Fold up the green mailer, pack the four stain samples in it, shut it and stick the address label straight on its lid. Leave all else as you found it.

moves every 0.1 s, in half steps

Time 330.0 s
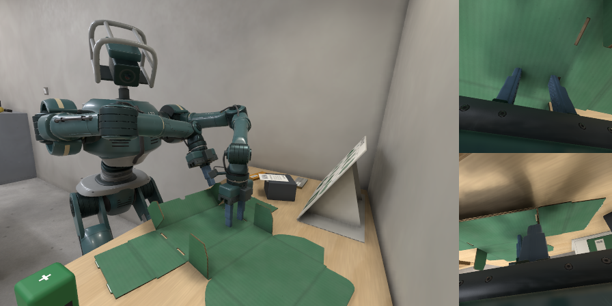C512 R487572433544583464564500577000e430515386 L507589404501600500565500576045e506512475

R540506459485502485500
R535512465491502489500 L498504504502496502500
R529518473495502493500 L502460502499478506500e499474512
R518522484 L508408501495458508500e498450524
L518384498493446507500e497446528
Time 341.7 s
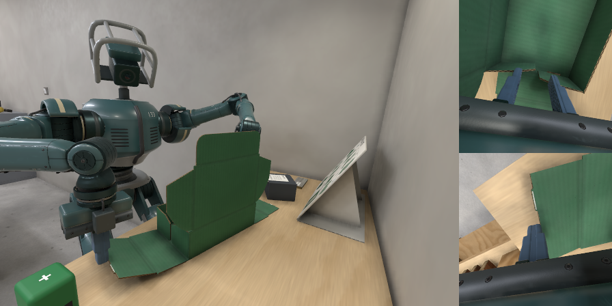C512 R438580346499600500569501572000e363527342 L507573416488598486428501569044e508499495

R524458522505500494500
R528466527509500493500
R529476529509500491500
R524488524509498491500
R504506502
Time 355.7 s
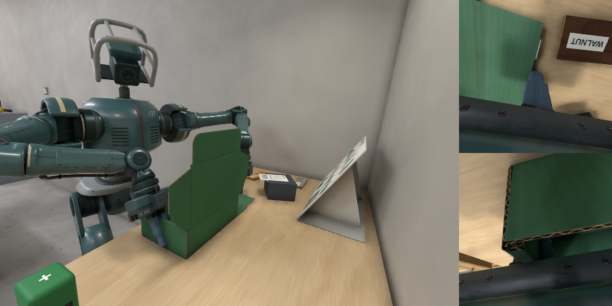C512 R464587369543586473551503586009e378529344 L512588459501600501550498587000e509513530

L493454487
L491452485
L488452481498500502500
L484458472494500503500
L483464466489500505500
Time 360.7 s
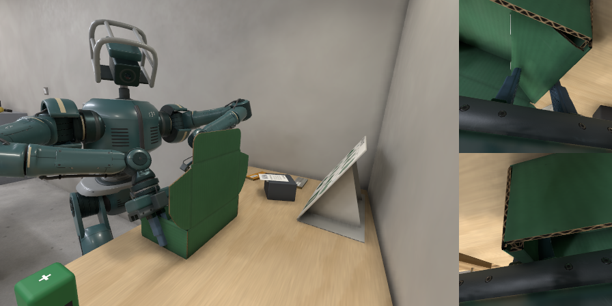C512 R464587369543586473550502587009e378529344 L493577419540583463547516587046e510505498

L502522502527500486490
L504524504527500486490
L502524502525502488490
L502524504519502492490
L500522502511500495490
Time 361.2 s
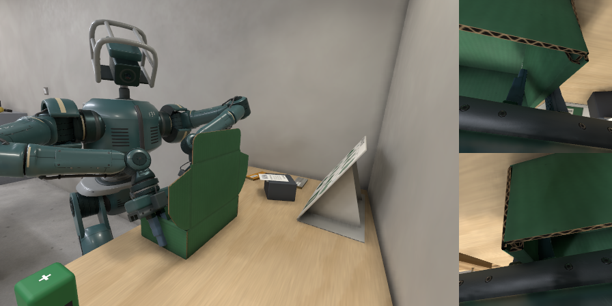C512 R463587369543586473550502586009e377529344 L494581421550584480548492587027e507503486

L500518500504500500490
L500516502500498502490
L502516504498498504490
L502516504495496506490
L502514504495496506490
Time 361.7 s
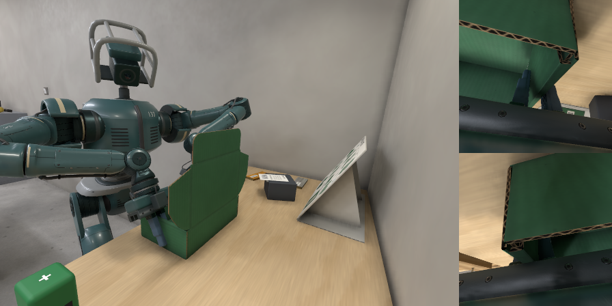C512 R463587369543586473550502586009e377529344 L494581421547584473549500587016e509504491

L501514506493496507491
L501514506491498507492
L501512506491498507493
L500512502500498504495
L500512502506498501495
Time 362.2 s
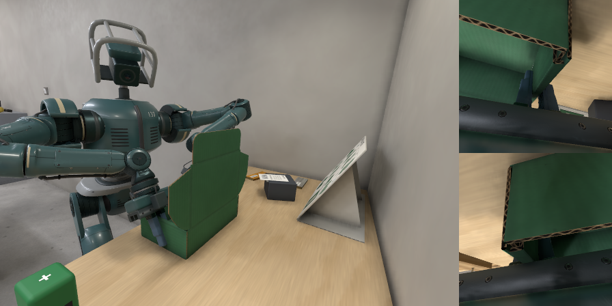C512 R463587369543586473550502586009e377529344 L495581422545584470548505587010e510505495

L500514500510500499495
L498514500510500499500
L498512500506498501500
hold
hold
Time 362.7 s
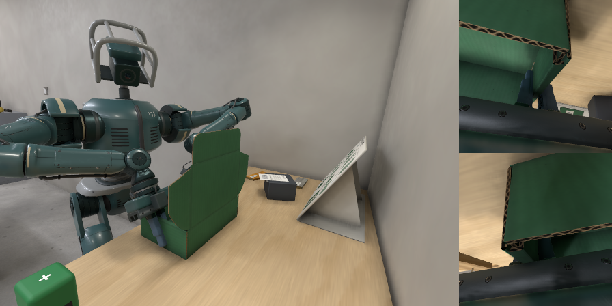C512 R463587369543586473550502586009e377529344 L495581422547584473549500587009e509504492

L498524500502498502508
L498534500
L498540498502498502508
L500536498
L500530498500498502508e499510486
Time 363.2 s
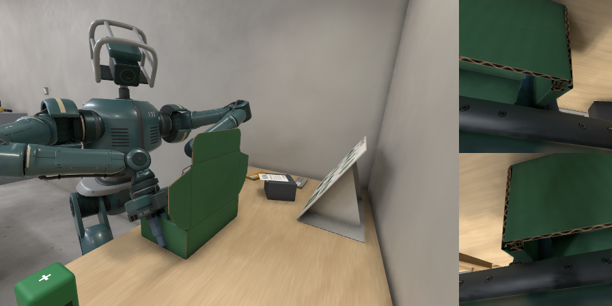C512 R463587369543586473550502586009e377529344 L495586422547585474549499587010e509507491

L500526498502498500510
L502520500504498496500
L504518500507498495500
L504518500507498495500
L504520500507498493500
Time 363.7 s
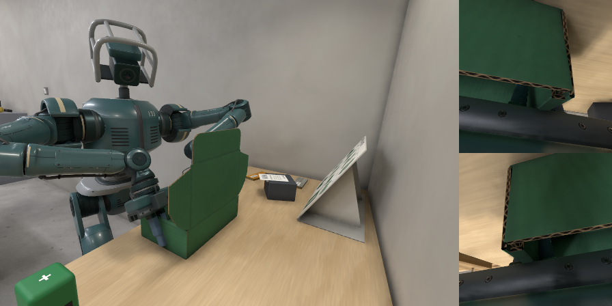C512 R463587369543586473550502586009e377529344 L494587423547586477549496587020e509506489

hold
L504518498503498494500
hold
hold
hold
L502510496494498497506
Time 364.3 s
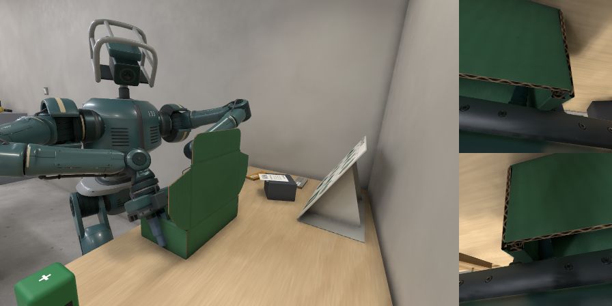C512 R463587369543586473550502586009e377529344 L495587423547586479549494587020e509506488

L501498494490498499500
L494472499490498499500
L483444506492498499500
L476418516494496503500
L476410522493492509497
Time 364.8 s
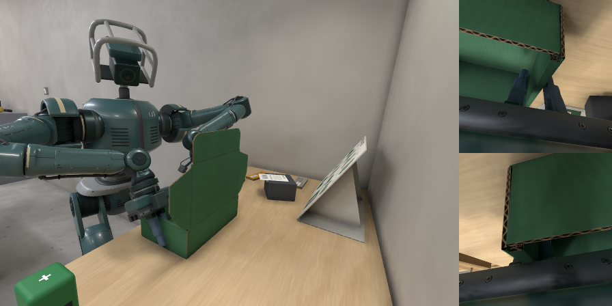C512 R464587369543586473550502587009e377529344 L491577424545585474548501588026e508501494

L492426523490482521500
L512454523485472535496
L530474521478466546500
L534482521475464550496
L536486521475462552500e495536598
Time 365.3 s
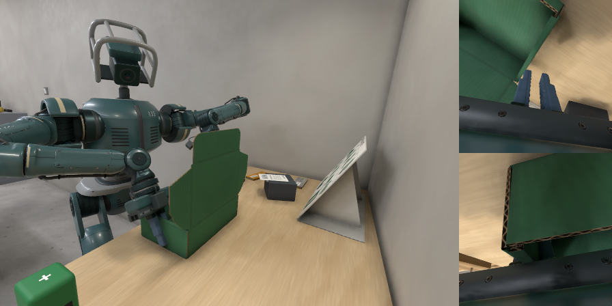C512 R464587369543586473550502587009e377529344 L494564430523592469521527594015e509503516

L536486521475462552496
L536488521475462550500
L536488519477462550500
L537490511481464550500
L538492505483464549500
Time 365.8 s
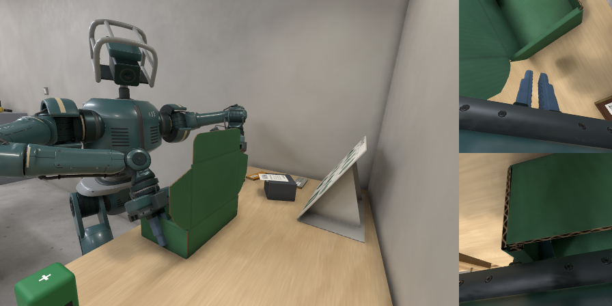C512 R464587369543586473549502587009e377529344 L503560435494588452471544585011e506513536

L537494495488466547500
L537496487492468547496
L538500481496470548500
L540502476496470546500
L541504472498470546500
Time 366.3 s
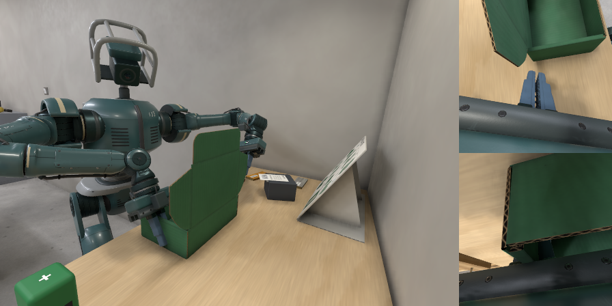C512 R464587369543586473549502587009e377529344 L513559432474577441432529568004e507517536

L541504472500472546495
L539504471500472546500e513504465
L537502473498474542500
L524502482498482526500
L509502493499492510500
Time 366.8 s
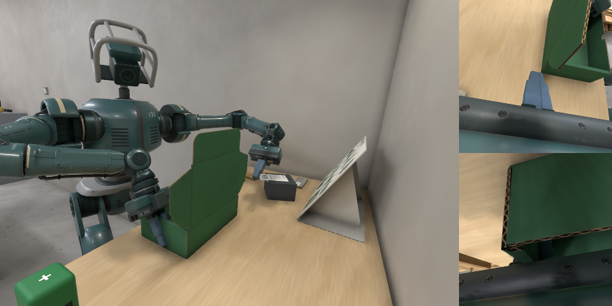C512 R464587369543586473550502587009e377529344 L522560425462564433413500549000e510519529

L500500498
hold
L498502498
L483502486
L468500477500500500510
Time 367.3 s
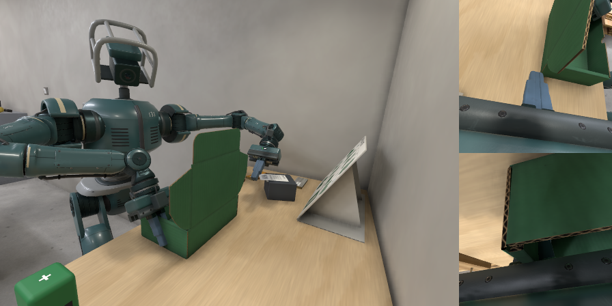C512 R464587369543586473550502587009e377529344 L520560423462564433413500549000e510519528

L466500481
L473500491500500500523
L478502502
L478502502500500500518
L476502498
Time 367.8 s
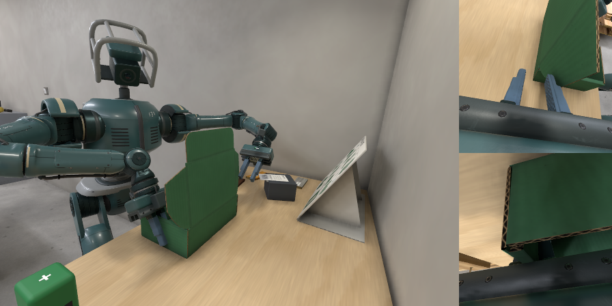C512 R464587370544586473549502587009e377529344 L514560422463564433412500548036e509519529

L476500494500500500518
L477500488
L474500481500500502508
L471500471
L469500465500500502494
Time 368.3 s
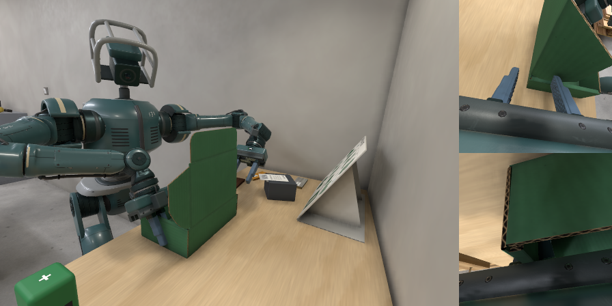C512 R464587370544586473549502587009e377529344 L507560418463564433412500548053e510518528

L473500463
L479500464500500500481
L485502466
L493502471500500500467e505488472
L500502480e504494478
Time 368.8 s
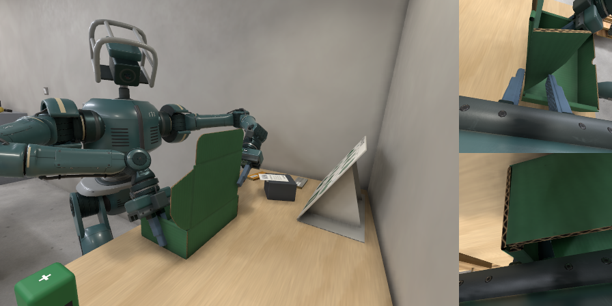C512 R464587369543586473550502586009e377529344 L503560410463565433413500549031e511516521

L503500486500500500473e501496490
L505502492
L503500494500500500491
L501500494
L501502494500500500495
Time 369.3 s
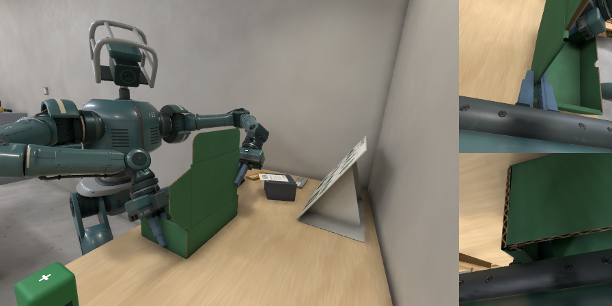C512 R464587369543586473550502587009e377529344 L504560409463565433413500549007e512516518

L500502496
L498502498
L498502496
L498502496500496502500
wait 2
L497502494
L497502494500496502512
